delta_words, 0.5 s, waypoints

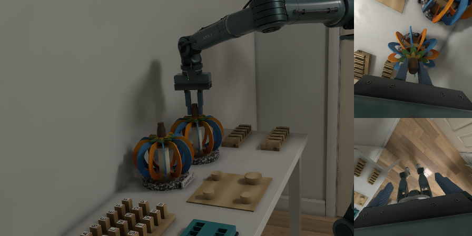R 633 111 1678, 0 100 0, 89 0 46, 110. L 30 359 1335, 1 100 0, -96 1 27, 25. Base. Camera 518, -2 27 96, 100 8 0

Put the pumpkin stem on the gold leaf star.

R left 1 L down 3 cw 42 close 6 B500500500
